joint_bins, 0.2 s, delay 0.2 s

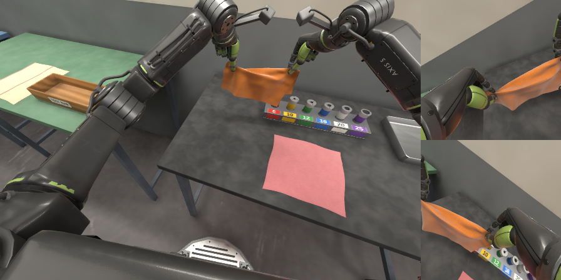R joints 84 34 -62 79 -119 73 -140, 653 -161 251, 10 18 -98, 99 5 11, 0, tips 16 39 124, 17 54 125, 6 45 64, -10 42 57, -22 42 52. L joints 79 11 -52 76 38 -88 53, 642 26 251, 11 -16 -98, -99 -5 -10, 0, tips 15 -38 124, 17 -53 125, 6 -45 64, -10 -43 57, -22 -41 52. Torso joints 429. Base. Head 10 52. Camera 99 11 540, 60 10 -79, 17 -99 0

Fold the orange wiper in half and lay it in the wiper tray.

128 127 129 125 130 128 125 0 128 128 128 128 128 128 128 128 128 128 128 128 128 128 128 128 128 128 128 128 128 128 0 128 128 128 128 128 128 128 128 128 128 128 128 128 128 128 128 128 128 128 128 128
